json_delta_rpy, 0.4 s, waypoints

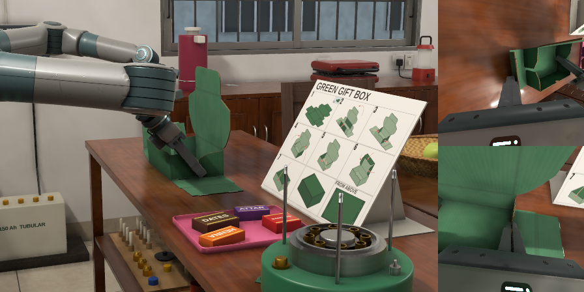R 664 -91 20, 62 2 -78, 3 -100 0, 3. L 638 231 61, 4 -52 -85, 3 -85 52, 0. Camera 176 -1673 439, 32 93 -21, 95 -32 0

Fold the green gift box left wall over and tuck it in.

{"right": {"position": {"x": 0.5, "y": 0.6, "z": -13.4}, "rotation": {"roll": -0.1, "pitch": 0.3, "yaw": -0.1}, "grip": 0.00}, "left": {"position": {"x": -3.8, "y": -64.0, "z": 39.4}, "rotation": {"roll": 20.5, "pitch": -5.9, "yaw": 1.2}}}
